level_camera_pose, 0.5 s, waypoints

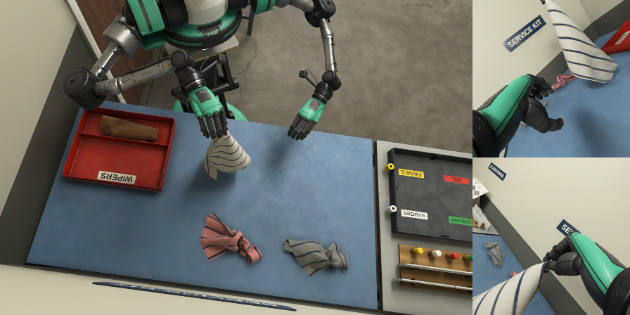R 14 831 395, 29 81 -51, 40 -59 -70, 0, tips 15 41 125, 24 50 126, 4 48 126, -12 47 122, -28 49 109. L 295 1074 529, -28 86 -42, 50 51 71, 59, tips 15 -10 124, 21 -84 125, 4 -84 125, -13 -84 121, -27 -86 109. Base. Camera 2083, 6 93 36, 100 -7 0
R504708349529581449540441430000t500500500i500500500m500500500r500500500l500500500 L574768382472586458550551571059t500500500i500500500m500500500r500500500l500500500 B500500500

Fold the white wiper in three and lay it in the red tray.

Rt503523491i496487494m501493496l501500500 L574768382472586458549550571059i500501500m500501500r500501500
